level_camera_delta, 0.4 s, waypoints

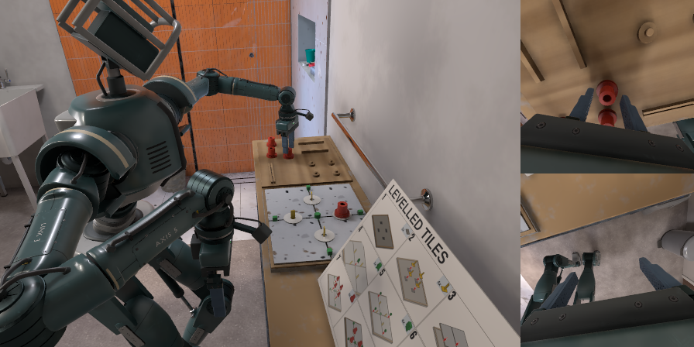R -98 506 520, -1 100 0, 1 0 -100, 110. L 82 585 1333, 1 100 1, -46 1 -89, 48. Base. Camera 635, -2 46 89, 100 5 0

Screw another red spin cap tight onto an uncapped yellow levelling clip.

R500500500502500500500 L500514500 B500500500
